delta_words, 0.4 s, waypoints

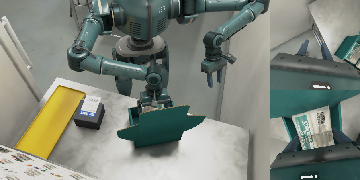R 75 868 513, 4 96 -26, -98 -1 -19, 110. L 359 822 654, 21 92 -34, -85 0 -52, 44. Base. Camera 1005, -1 80 60, 100 1 0

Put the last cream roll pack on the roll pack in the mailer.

R down 43 near 4 tipaway 0 L right 0 B500501500
